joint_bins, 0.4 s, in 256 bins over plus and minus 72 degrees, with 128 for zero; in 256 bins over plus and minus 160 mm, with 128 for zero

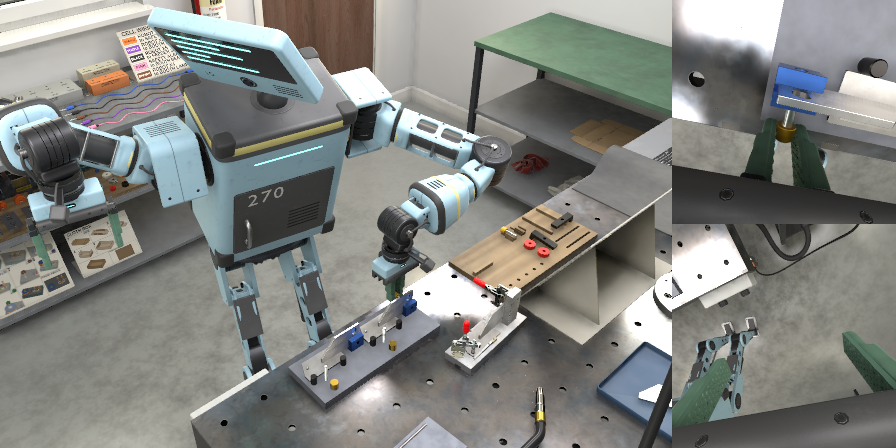R joints 25 122 12 98 126 -103 14, 337 -482 425, 0 0 -100, 0 -100 0, 110. L joints 94 44 -96 126 72 -83 95, 352 162 42, 0 0 -100, 20 -98 0, 16. Torso joints 471. Base. Camera 1329 -505 1125, -71 37 -59, 48 88 -2

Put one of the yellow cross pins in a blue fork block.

128 128 128 128 128 128 128 255 128 128 129 123 129 129 123 0 128 128 128 128
